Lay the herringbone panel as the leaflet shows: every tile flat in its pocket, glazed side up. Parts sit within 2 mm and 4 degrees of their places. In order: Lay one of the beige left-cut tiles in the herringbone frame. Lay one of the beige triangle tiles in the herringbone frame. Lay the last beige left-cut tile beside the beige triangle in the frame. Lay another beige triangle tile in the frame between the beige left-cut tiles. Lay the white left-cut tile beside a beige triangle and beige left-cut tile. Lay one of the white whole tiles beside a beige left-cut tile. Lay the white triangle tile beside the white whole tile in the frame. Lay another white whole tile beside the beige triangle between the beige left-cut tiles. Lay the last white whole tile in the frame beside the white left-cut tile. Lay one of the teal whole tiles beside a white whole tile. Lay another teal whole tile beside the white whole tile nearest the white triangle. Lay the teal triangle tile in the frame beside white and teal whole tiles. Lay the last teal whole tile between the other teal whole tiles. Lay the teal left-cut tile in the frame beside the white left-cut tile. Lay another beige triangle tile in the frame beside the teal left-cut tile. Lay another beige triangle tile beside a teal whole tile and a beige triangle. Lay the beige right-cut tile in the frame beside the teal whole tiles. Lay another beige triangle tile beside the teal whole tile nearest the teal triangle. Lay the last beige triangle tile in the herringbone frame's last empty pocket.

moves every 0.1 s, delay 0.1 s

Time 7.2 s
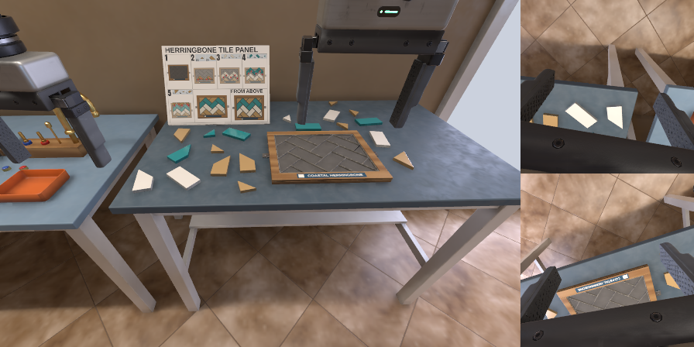C540 R532530312500600500400500507110e593486275 L435542307500600500400500507110e390488250 E505540

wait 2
L498500500
L495500499500498500500
L492500498501497500500e497501493
L490501496501497501500e497501491
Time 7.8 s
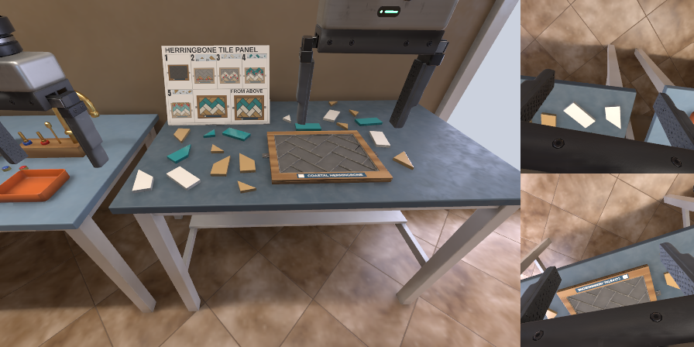C540 R532530312500600500400500507110e593486275 L433542306500600500400500504110e389489249 E505540

L487501495501496501500e495503489
L485502494500495500500e494505487
L483503493500494500500e493506486
L482504492501493500500e493507485
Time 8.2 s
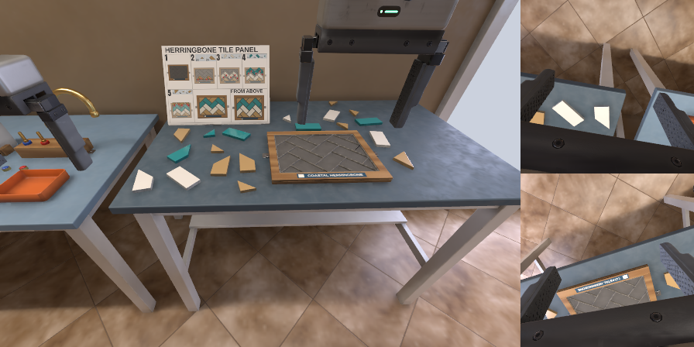C540 R532530312500600500400500507110e593486275 L427543304500600501400500497110e387491244 E505540

L482505491501493500500e492508483
L482507490500493499500e491511483
L483509489500493499500e491514483
L485510489500494498500e491516484
